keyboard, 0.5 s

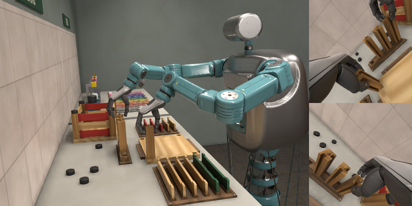R -182 321 1406, 0 100 1, -99 0 -17, 40, tips 15 19 124, 21 74 126, 4 74 125. L -41 350 1211, -1 100 -2, 99 1 17, 29, tips 15 -24 125, 21 -68 125, 4 -68 126. Base. Camera 1338, -1 19 98, 100 5 0

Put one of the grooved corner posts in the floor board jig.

R> f17 s1 x17 thumb 0 5 0 index 0 -9 0 middle 0 -7 0 L> d17 r53 s20 e3 z14 thumb 0 9 0 index 0 -9 0 middle 0 -10 0
